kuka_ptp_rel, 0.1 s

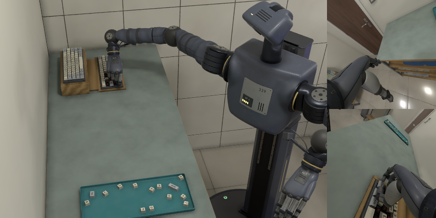R joints 111 112 -116 50 122 -95 -113, 163 -723 26, 0 0 -100, 62 79 0, 8, tips 17 31 106, 18 62 108, 6 45 63, -10 43 56, -22 42 51. L joints 77 83 -56 125 77 -80 41, 460 350 223, 0 0 -100, -100 0 0, 96, tips 15 12 123, 21 -106 124, 4 -106 125, -13 -107 122, -28 -104 102. Torso joints 679. Base. Camera 1396 694 1284, -59 -54 -61, -68 74 1

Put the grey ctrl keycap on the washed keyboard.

R: PTP_REL {A1 0.28, A2 -0.13, A3 -0.58, A4 -0.16, A5 0.16, A6 0.22, A7 -0.13}
R: GRIP(0.0)
